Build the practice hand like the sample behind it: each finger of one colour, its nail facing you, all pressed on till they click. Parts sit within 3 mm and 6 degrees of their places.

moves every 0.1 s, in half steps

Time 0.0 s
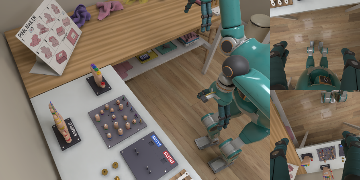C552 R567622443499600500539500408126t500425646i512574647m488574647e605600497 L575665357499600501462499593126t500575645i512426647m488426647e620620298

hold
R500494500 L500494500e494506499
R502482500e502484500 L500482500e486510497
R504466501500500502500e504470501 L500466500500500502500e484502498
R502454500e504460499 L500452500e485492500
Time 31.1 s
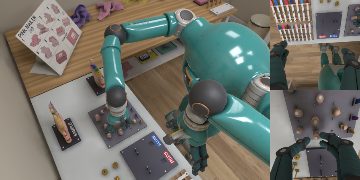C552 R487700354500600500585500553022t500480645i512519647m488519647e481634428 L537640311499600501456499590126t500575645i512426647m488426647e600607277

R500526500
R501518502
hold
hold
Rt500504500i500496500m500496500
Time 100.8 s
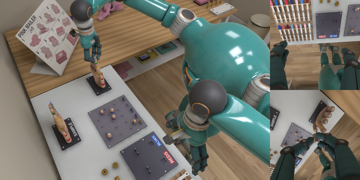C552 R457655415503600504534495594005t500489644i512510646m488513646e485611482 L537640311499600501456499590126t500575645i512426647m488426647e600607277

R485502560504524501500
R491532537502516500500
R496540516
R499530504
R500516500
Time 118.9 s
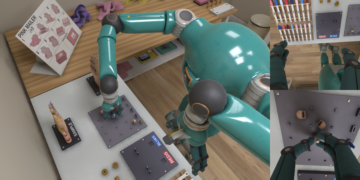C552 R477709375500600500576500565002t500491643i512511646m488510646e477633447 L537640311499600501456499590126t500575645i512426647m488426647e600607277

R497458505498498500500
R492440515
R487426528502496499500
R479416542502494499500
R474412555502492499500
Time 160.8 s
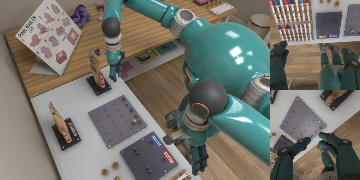C552 R482671402502599484528515595018t500482646i512517646m488517646e484617486 L537640311499600501456499590126t500575645i512426647m488426647e600607277

R528532472502578484500
R526532471502578484500
R526534471502578484500
R528538472502578484500e490506473
R528540470502580482500e491506471
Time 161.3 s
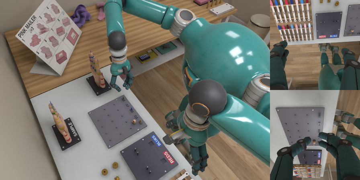C552 R490680394506598484586503552018t500482646i512517646m488517646e481620478 L537640311499600501456499590126t500575645i512426647m488426647e600607277

R528544470504580483500
R528550470506576483500
R528554470506574485500
R522554477505564487500
R517550484503552488500
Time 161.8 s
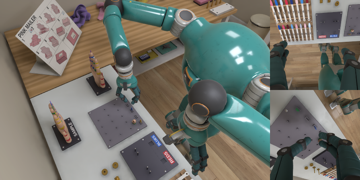C552 R497694386510598483598487485018t500482646i512517646m488517646e478625469 L537640310499600501456499590126t500575645i512426647m488426647e600607277

R511542490502536492500
R505532495501520496500e498508493
R500518498500508498500
hold
hold
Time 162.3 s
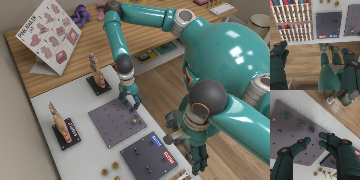C552 R498701385511598482593483468018t500482646i512517646m488517646e477628466 L537640311499600501456499590126t500575645i512426647m488426647e600607277

R500500502
hold
hold
R500512502500498500500t500503499i500498500m500498500
R500524502500496500500t500512495i500491497m500492497
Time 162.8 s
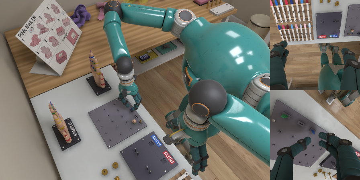C552 R498702385511598483594483469016t500483645i512516646m488516646e477629467 L537640311499600501456499590126t500575645i512426647m488426647e600607277

R500528502500496500500t500505498i500496499m500497499
R500526500t500513495i500490497m500490497
R500516500t500495503i500503502m500503502
Ri500504502
hold
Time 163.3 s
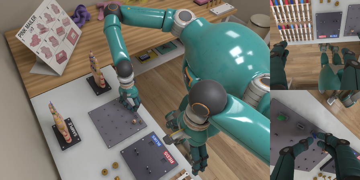C552 R498707385512598483594484470010t500486645i512513646m488513646e477632466 L537640311499600501456499590126t500575645i512426647m488426647e600607277

hold
hold
hold
Rt500501500i500499500m500499500
Rt500505500i500495500m500495500
hold
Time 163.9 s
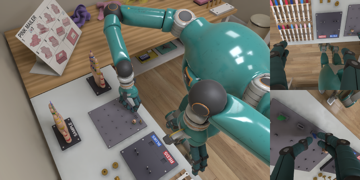C552 R498707385512598483594484470008t500487646i512512647m488512647e477632466 L537640311499600501456499590126t500575645i512426647m488426647e600607277

Rt500505500i500495500m500495500
Rt500505500i500495500m500495500
Rt500505500i500495500m500495500
Rt500503500i500498500m500497500
R500494500t500504499i500496499m500497499
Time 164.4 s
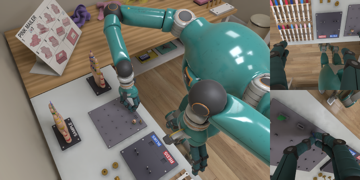C552 R498707385512598483594484470000t500493646i512507647m488506647e477632466 L537640311499600501456499590126t500575645i512426647m488426647e600607277

R500486500t500508496i500493497m500493497
R497472503t500513493i500489495m500490495
R489458510t500511494
R478446523500500498500m500493497
R465436534503500497500
